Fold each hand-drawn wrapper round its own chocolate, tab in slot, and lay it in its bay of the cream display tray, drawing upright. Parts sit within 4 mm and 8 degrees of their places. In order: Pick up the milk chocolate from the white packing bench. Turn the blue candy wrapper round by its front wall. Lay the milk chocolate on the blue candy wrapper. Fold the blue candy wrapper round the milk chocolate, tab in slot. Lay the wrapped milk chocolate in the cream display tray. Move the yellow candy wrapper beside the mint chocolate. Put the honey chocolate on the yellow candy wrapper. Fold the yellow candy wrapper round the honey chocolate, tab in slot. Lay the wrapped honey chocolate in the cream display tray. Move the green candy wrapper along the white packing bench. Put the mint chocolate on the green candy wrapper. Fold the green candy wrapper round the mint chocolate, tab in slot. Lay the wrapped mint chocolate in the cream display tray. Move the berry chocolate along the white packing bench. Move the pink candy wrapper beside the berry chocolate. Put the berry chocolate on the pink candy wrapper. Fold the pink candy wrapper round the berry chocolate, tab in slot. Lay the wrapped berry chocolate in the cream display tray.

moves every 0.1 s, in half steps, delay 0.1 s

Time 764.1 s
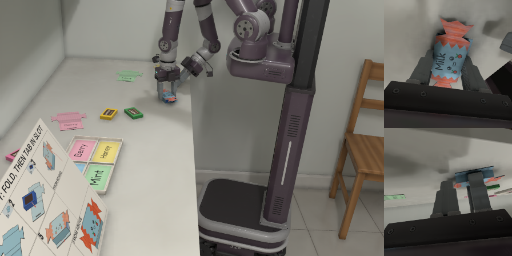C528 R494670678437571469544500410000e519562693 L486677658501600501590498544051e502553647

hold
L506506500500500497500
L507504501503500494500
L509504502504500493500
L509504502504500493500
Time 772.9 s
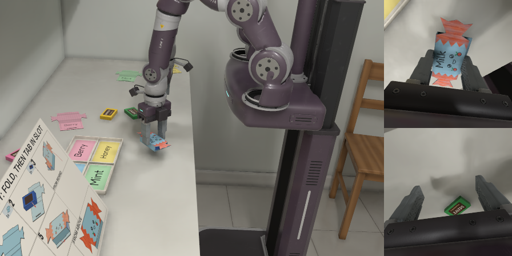C528 R486661614501600501494501400094e503536615 L481665542500600501575500566050e503542537

hold
hold
hold
hold
hold
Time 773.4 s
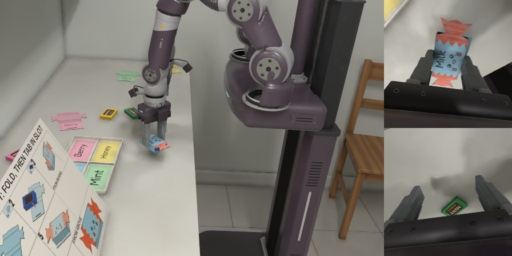C528 R486661614501600500495500400094e502536612 L481665541500600500575500566050e502542534

hold
hold
hold
hold
L500498497
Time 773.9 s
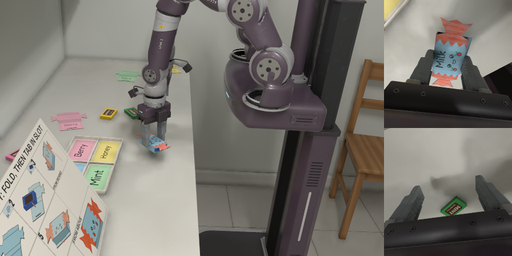C528 R486661613501600500495500400094e502536612 L481665541500600500575500566050e502542534

L488498489500506500500
L474496478500514500500
L453494462500526500500
L434492447500536500500
L423492439500542500500
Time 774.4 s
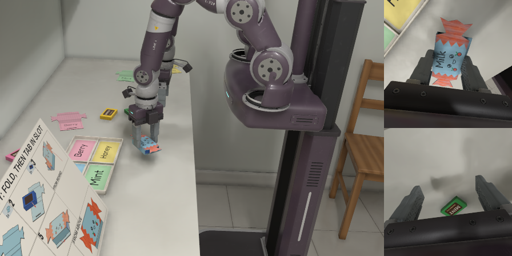C528 R486661613501600500495500400094e502536612 L474665536500600500583500555050e500543530

L420492437500544500500
L417492437499544501500
L417492437500544503500
L420492437500544503500
L424492441499542501500
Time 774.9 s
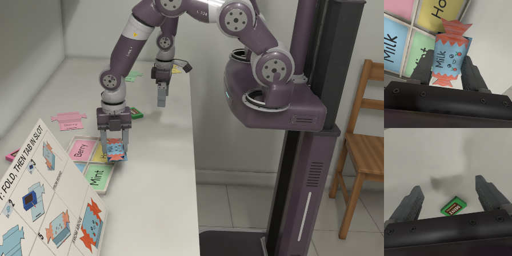C528 R486661613500600500495500400094e502536612 L452663520500600501598500519050e493548518

L442492454499532501500
L462494470499522501500
L481496485
L494496495499504501500
hold
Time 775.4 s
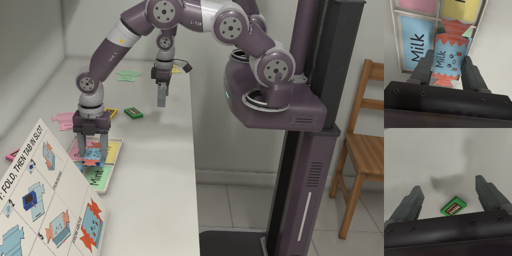C528 R486661613501600501495501400094e502536612 L440662511500600500600500498050e489554512

hold
L491502498
L477506495500500503500
L460512490500500506500
L447516487502500507500
